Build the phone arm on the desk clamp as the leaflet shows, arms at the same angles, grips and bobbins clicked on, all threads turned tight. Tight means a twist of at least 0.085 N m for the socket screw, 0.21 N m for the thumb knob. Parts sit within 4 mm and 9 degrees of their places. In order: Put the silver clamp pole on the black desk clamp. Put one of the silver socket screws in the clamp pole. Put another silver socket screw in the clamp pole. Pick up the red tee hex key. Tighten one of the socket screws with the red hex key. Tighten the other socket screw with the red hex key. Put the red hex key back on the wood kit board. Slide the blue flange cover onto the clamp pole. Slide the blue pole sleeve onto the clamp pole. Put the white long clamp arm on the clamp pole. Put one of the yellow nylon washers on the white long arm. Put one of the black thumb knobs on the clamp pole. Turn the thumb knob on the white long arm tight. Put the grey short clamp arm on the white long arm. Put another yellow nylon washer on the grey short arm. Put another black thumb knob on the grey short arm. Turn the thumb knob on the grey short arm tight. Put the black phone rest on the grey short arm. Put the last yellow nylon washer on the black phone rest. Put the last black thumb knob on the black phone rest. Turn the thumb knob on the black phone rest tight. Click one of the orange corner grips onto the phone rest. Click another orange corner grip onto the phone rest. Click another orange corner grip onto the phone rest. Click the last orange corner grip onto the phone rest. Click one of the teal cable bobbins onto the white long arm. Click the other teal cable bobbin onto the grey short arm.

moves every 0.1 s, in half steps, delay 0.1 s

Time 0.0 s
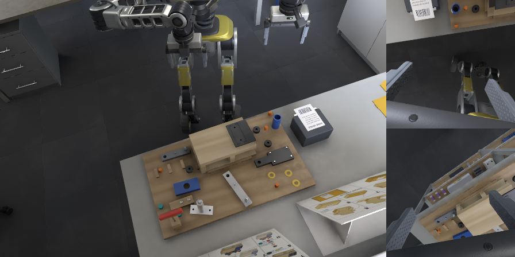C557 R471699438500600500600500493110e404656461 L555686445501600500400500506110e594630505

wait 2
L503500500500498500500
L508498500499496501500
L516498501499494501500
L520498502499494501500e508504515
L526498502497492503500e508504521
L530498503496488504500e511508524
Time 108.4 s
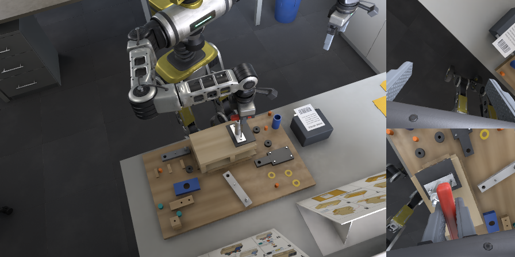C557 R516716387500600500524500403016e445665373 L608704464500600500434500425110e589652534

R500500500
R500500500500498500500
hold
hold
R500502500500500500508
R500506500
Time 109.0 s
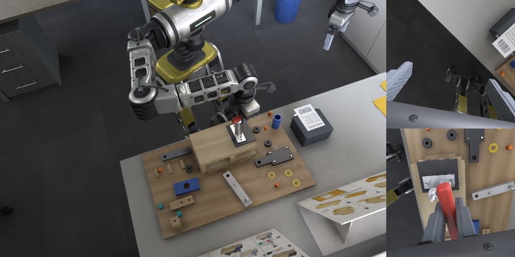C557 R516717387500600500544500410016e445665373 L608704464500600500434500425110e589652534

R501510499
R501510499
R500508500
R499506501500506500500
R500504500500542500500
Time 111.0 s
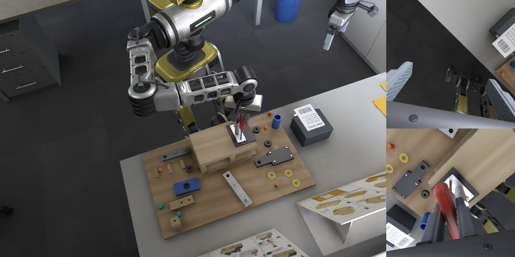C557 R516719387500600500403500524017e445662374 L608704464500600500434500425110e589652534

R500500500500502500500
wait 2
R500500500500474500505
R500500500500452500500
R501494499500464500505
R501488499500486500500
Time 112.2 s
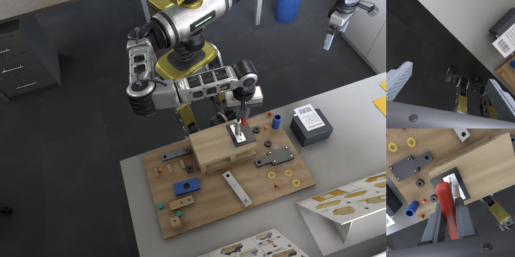C557 R515713387500600500401500486016e445661374 L608704464500600500434500425110e589652534

R482490505500414500500e487496499
R483498506500406500500
R483500506500402500500
R483502506500400500500
R483502506500400500500
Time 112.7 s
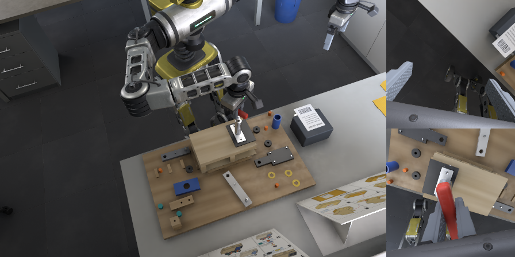C557 R511711389500600500443500418016e441661374 L608704464500600500434500425110e589652534

R485502508500400500500
R487502507500400500500
R489502509500400500500
R490502510501400501500e497500500
R493500510500400500500
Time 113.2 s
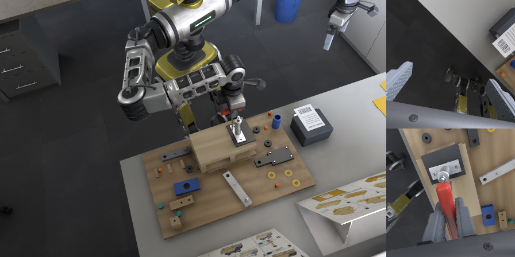C557 R507711391500600500532500405016e438664373 L608704464500600500434500425110e589652534

R496500510500400500500
R496502510500400500500
R500502511500400500500
R502502513500400500500
R503502514500400500500
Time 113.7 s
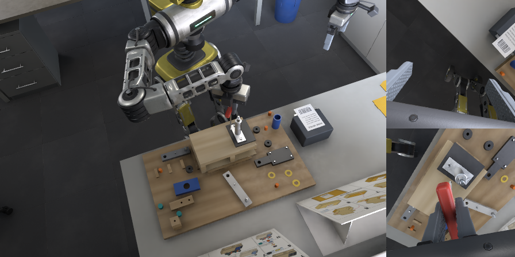C557 R507712394500600500595500470016e438666372 L608704464500600500434500425110e589652534

R503502514500400500500
R506502514500400500500e514498502
R510500515500400500500
R510500515500400500500
R510502515500400500500
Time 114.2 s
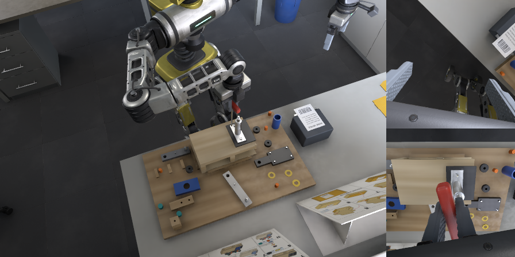C557 R508712398500600500581500559016e441667373 L608704464500600500434500425110e589652534

R510502515500402500500
R510506515500412500500
R510510512500426500500
R506512508500448500500
R503512506500468500500
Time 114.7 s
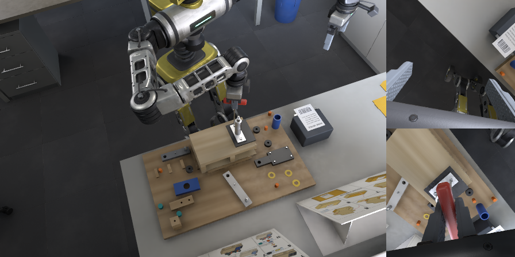C557 R511714401500600500514500599016e445670373 L608704464500600500434500425110e589652534

hold
R500502500500496500500
hold
hold
R501504499500502500500
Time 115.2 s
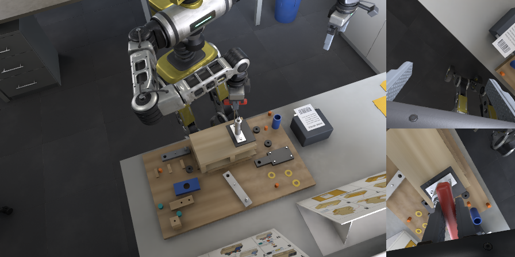C557 R511715402500600500504500600016e446671373 L608704464500600500434500425110e589652534

R501508499500504500500
R501512499500504500500
R501512499
R500510500500502500500
R500506500
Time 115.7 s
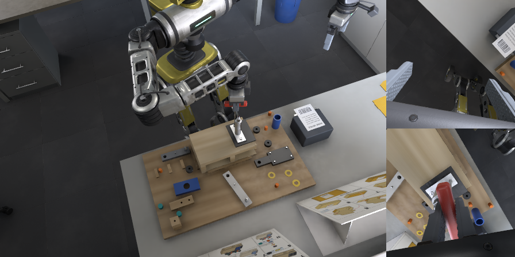C557 R511718401500600500506500600016e446672373 L608704464500600500434500425110e589652534

hold
hold
R500502500500548500500e501490501
R499502501499596501500
R499502501499614501500
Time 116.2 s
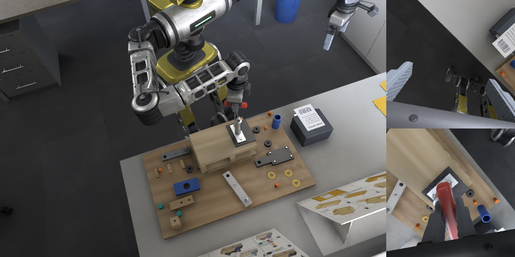C557 R511718401500600500531500595016e446672373 L608704464500600500434500425110e589652534

R499502501500616500500
R499502501500616500500
R499502501500616500500
R499502501500616500500
R499502501503616500500e497494500
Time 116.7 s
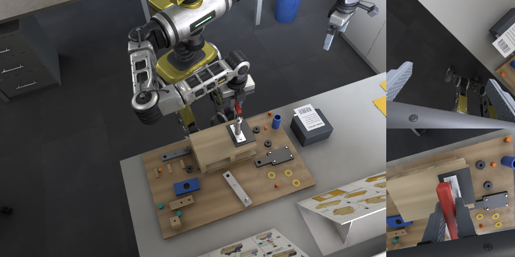C557 R511718402500600499598500518016e446671373 L608704464500600500434500425110e589652534

R499502501503616500500
R500502500500616500500
R500502500500616500500
R500502500500616500500e497490500
R500502500500616500500
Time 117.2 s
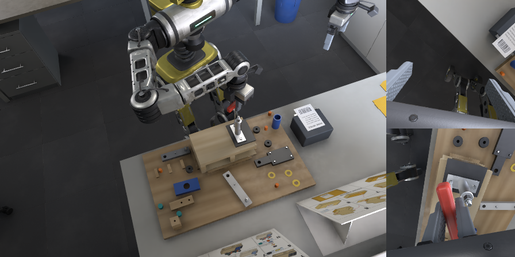C557 R511718402500600500570500429016e445669373 L608704464500600500434500425110e589652534

R500502500500616500500
R500502500500616500500
R500502500500616500500
R500502500500616500500e497492500
R500502500500616500500
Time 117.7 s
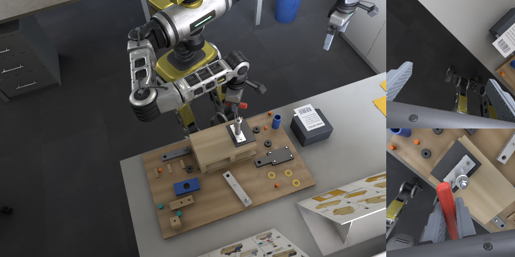C557 R511718402500600500460500408016e445667373 L608704464500600500434500425110e589652534

R500502500500616500500
R500502500500616500500e499488501
R500502500500616500500
R500502500500616500500
R500502500500616500500
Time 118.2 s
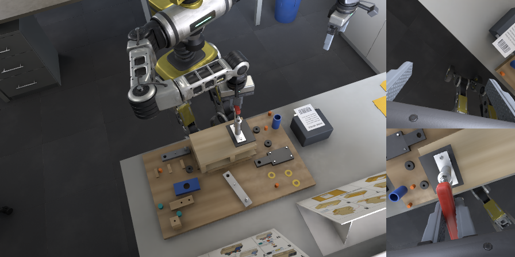C557 R511718402500600499400500492016e445664373 L608704464500600500434500425110e589652534

R500504500501612499500
R500502500501590499500
R500502500500566500500
R500502500500554500500e503490503
R500504500501550501500e500472506
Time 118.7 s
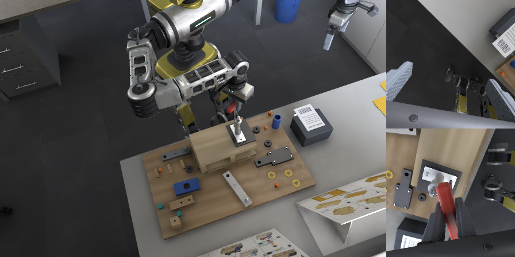C557 R511718402500600499428501569016e445663374 L608704464500600500434500425110e589652534

R500502500500536500500e499452510
R500498500500510500500e499458510
R500492500500482500500e499474507
R500484500500460500500
R500484500500436500500
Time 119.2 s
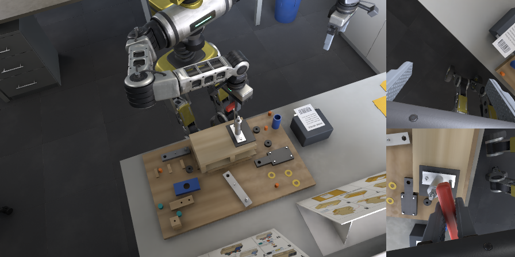C557 R511718402500600500438501579016e444654376 L608704464500600500434500425110e589652534

R500492500500410500500
R501498499500394500500
R501498499500388500500
R500500500500388500500
R500500500500388500500
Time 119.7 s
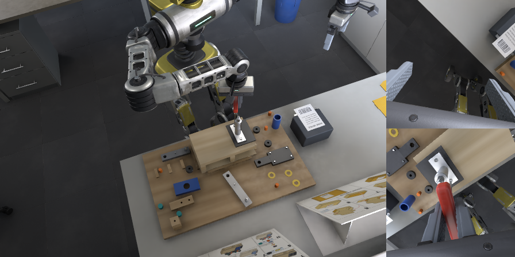C557 R511716402501600500400501497016e444657375 L608704464500600500434500425110e589652534

R500500500500386500500e501508499
R500500500500386500500
R500500500500388500500
R500500500500388500500
R500500500500388500500
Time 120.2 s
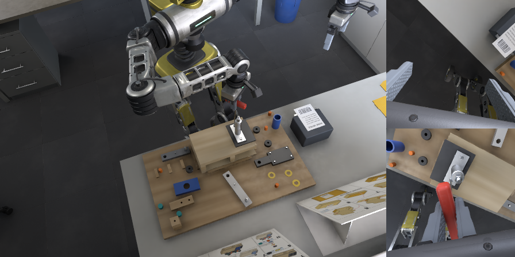C557 R511716402500600501453500412016e445660374 L608704464500600500434500425110e589652534

R500500500500388500500e497508497
R500500500500386500500
R500500500500386500500
R500500500500388500500
R500500500500388500500
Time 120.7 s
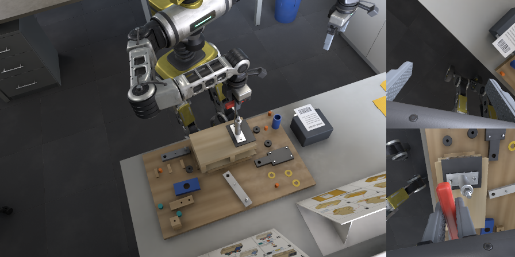C557 R511716402500600500544500410016e445663374 L608704464500600500434500425110e589652534

R500500500500386500500e499504499
R500500500501386501500
R500498500501388501500
R500500500500388500500
R500500500500388500500
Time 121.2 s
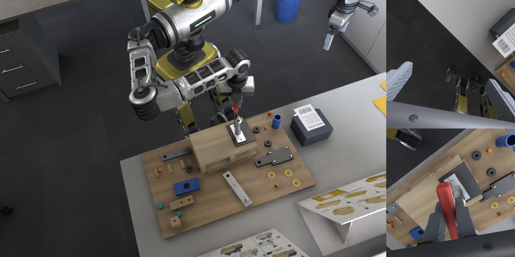C557 R511716402499600500600501505016e445666373 L608704464500600500434500425110e589652534

R500500500500386500500
R500500500500386500500e500502500
R500500500500388500500
R500500500500412500500
R500500500500456500500
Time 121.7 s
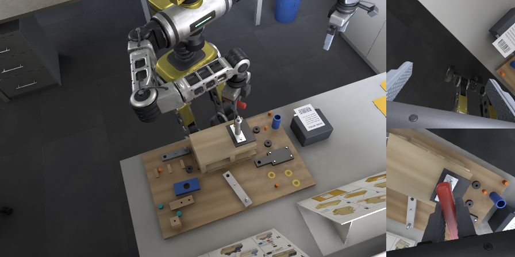C557 R511716402500600500547500588016e446668373 L608704464500600500434500425110e589652534

hold
hold
R500502500
R500506500500500500500
R501510501
R501510501
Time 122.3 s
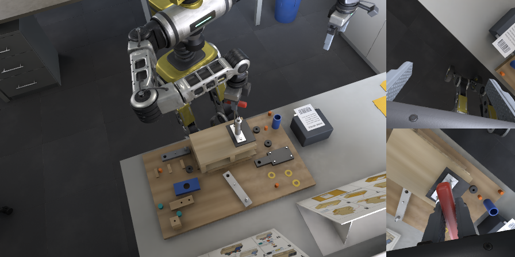C557 R511716402500600500537500593016e446669373 L608704464500600500434500425110e589652534

R500508500
R500506500500508500500
R500504500500548500500
R500500500500592500500
R499500499501614499500
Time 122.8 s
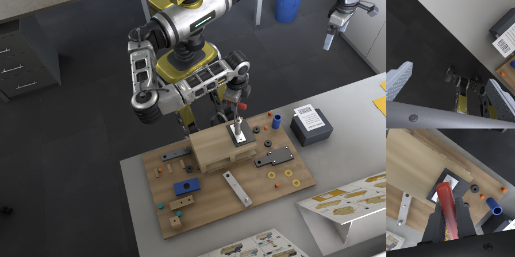C557 R511718402500600499551501586016e446670373 L608704464500600500434500425110e589652534

R497500500501618499500e494490500
R499500501500618500500
R500502500501618501500
R500502500501618501500
R500500500500620500500
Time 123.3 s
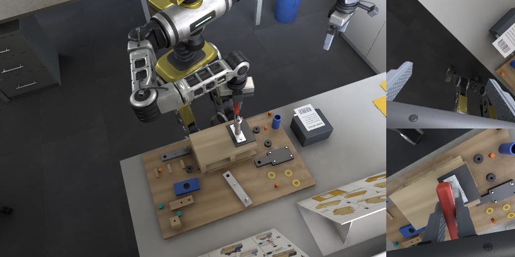C557 R511718402500600500600500496016e445668373 L608704464500600500434500425110e589652534

R499502501500620500500e499486501
R499502501500618500500
R500502500500618500500
R500502500501618501500
R500502500501618501500
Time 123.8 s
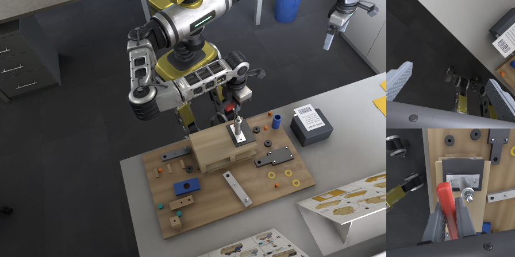C557 R511718402500600500541500409016e445665373 L608704464500600500434500425110e589652534

R500502500500618500500
R500502500500620500500e500484503
R500502500500620500500
R500502500500618500500
R500502500500618500500
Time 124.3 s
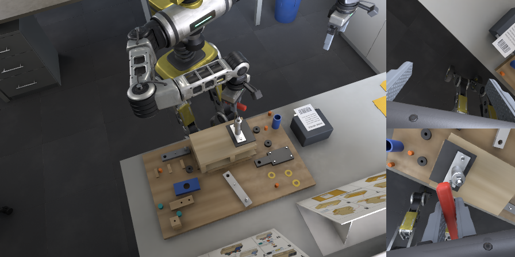C557 R511718402500600500436500423016e445663374 L608704464500600500434500425110e589652534

R500502500500618500500
R500502500501618501500
R500502500501620501500e502484504
R500502500500620500500
R499502501500618500500
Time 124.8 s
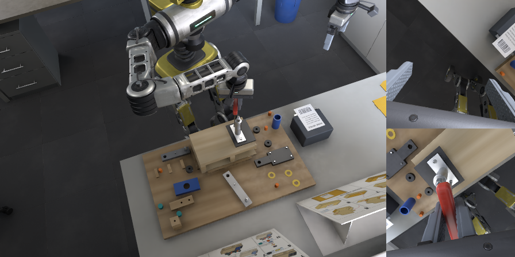C557 R511719402500600500402500522016e444660374 L608704464500600500434500425110e589652534

R500500500500608500500
R500498500501564501500
R500492500501512501500
R500486500500474500500
R500482500500450500500
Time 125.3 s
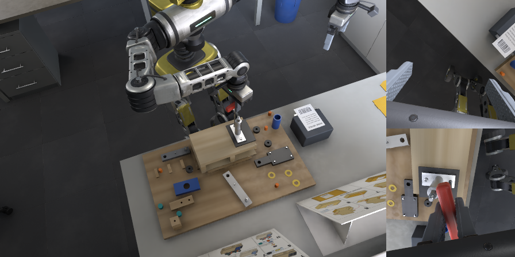C557 R511718402500600500440500580016e444658375 L608704464500600500434500425110e589652534

R500488500500422500500
R500496500500400500500
R500500500500390500500
R500500500500388500500e501506499
R500500500500388500500
